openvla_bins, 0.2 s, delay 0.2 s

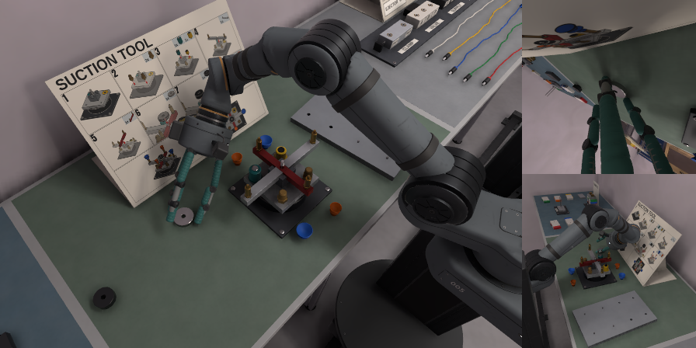R -169 81 732, -33 94 12, 27 -3 96, 62. Camera 675, 0 -58 -82

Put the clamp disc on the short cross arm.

128 129 128 128 128 128 25
